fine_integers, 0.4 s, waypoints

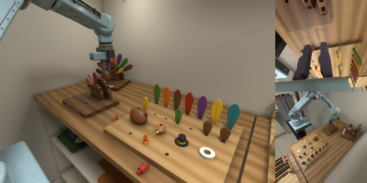R 575 291 191, -2 -1 -100, 100 -2 -2, 19. Base. Camera 144 -291 363, 69 62 -38, 66 -75 -1
57538,29067,19128,-22418,-21888,264,1901,0,0,0

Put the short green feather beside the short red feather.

59508,14350,18279,-22351,-22046,169,1900,-1,-5,-1
